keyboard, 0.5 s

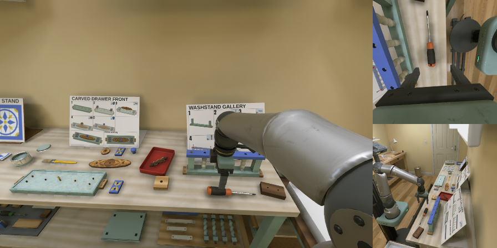R 125 451 379, 0 100 1, -4 1 -100, 80. Camera 583, 0 52 86, 100 0 0

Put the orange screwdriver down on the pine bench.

> a1 r55 s15
